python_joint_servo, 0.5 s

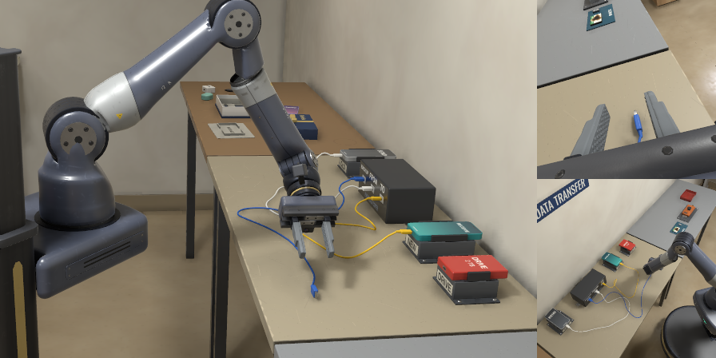R joints 40 60 88 -66 69 -35, 264 -422 87, -65 -57 -50, -67 75 1, 45. Torso joints 535. Base. Camera -1015 -1064 696, 82 48 -31, 52 -85 5
arm.servo_j([0.703, 1.047, 1.527, -1.160, 1.208, -0.615])
arm.gripper.move(0.045)
torso.move(0.535)
base.move(0.000, 0.000, 0.000)

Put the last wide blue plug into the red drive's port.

arm.servo_j([0.695, 1.152, 1.500, -1.193, 1.180, -0.537])
arm.gripper.move(0.028)
